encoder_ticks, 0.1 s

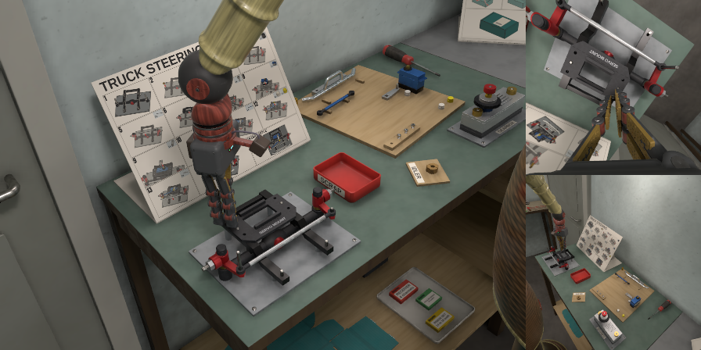R joints -44 38 33 73 0 36 7, 487 451 960, -1 0 -100, -60 80 0, 8. Torso joints 415. Base. Camera -200 773 1621, 68 -40 -61, -55 -83 -7
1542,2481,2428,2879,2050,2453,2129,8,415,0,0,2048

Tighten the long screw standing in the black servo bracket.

1545,2477,2431,2882,2052,2445,2472,5,415,0,0,2048
